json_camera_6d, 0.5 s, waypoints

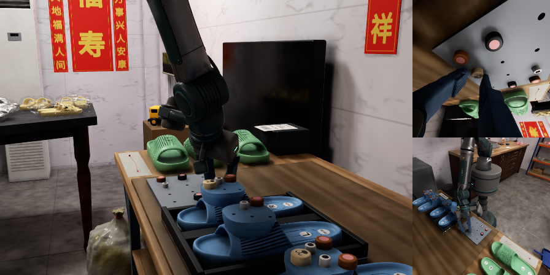R 14 90 902, 9 67 74, -89 -27 36, 28. Camera 322, 0 -98 -22
{"arm": {"position": [0.014, 0.090, 0.902], "rotation": [-0.439, 0.692, -0.573, -0.894, -0.272, 0.357], "gripper": 0.028}}

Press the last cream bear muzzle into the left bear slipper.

{"arm": {"position": [0.014, 0.090, 0.902], "rotation": [-0.439, 0.692, -0.573, -0.894, -0.272, 0.357], "gripper": 0.016}}
